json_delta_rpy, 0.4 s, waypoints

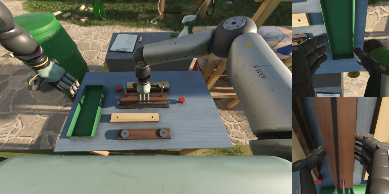R 517 15 76, 0 0 -100, -100 -2 0, 50, tips 0 -35 144, 23 33 146, 0 33 146, -23 33 146. L 441 376 253, 0 0 -100, 15 99 0, 54, tips 0 37 145, 23 -35 147, 0 -35 147, -23 -35 147. Base. Head 0 56. Camera 127 2 656, 56 0 -83, 0 -100 0

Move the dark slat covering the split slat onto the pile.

{"right": {"position": {"x": -0.8, "y": 0.0, "z": 68.8}, "rotation": {"roll": 0.0, "pitch": -0.1, "yaw": 0.0}, "grip": 0.28, "thumb": {"thumb_x": 0.0, "thumb_y": 32.7, "thumb_z": -11.5}, "index": {"index_x": 0.0, "index_y": -17.9, "index_z": -4.0}, "middle": {"middle_x": 0.0, "middle_y": -17.9, "middle_z": -4.0}, "ring": {"ring_x": 0.0, "ring_y": -17.9, "ring_z": -4.0}}, "left": {"position": {"x": -0.5, "y": -0.1, "z": 0.4}, "rotation": {"roll": 0.1, "pitch": 0.0, "yaw": 0.0}, "thumb": {"thumb_x": 0.0, "thumb_y": 0.8, "thumb_z": 0.2}, "index": {"index_x": 0.0, "index_y": -0.5, "index_z": 0.0}, "middle": {"middle_x": 0.0, "middle_y": 0.4, "middle_z": 0.0}, "ring": {"ring_x": 0.0, "ring_y": 0.1, "ring_z": 0.1}}, "base": {"forward": 0.1, "left": 0.0, "turn_left": 0.0}}
